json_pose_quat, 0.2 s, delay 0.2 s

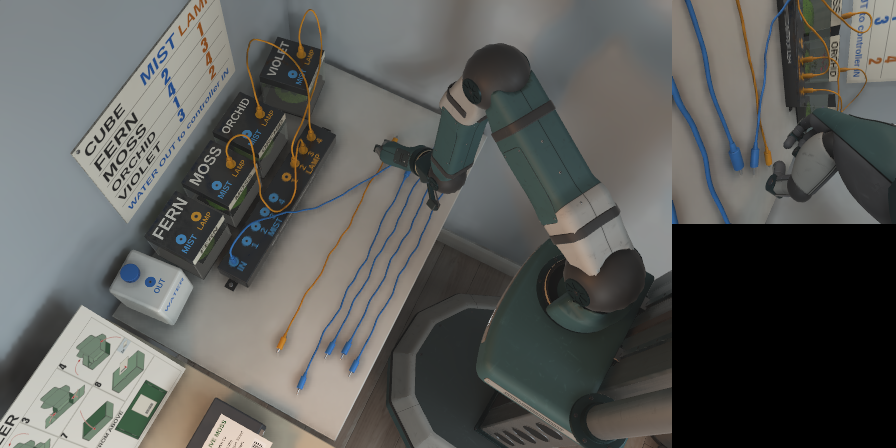R 508 -210 47, 19 -61 -77, 95 31 -1, 13, tips 17 27 107, 18 67 107, 7 44 74. Base. Camera 253 469 1361, 19 -31 -93, -83 -56 2
{"arm": {"position": [0.508, -0.210, 0.047], "rotation": [0.272, 0.551, 0.761, -0.206], "gripper": 0.013, "thumb": [0.017, 0.027, 0.107], "index": [0.018, 0.067, 0.107], "middle": [0.007, 0.044, 0.074]}, "base": [0.000, 0.000, 0.000]}

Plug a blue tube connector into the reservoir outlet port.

{"arm": {"position": [0.507, -0.210, 0.041], "rotation": [0.274, 0.551, 0.761, -0.205], "thumb": [0.017, 0.028, 0.107], "index": [0.018, 0.067, 0.108]}}
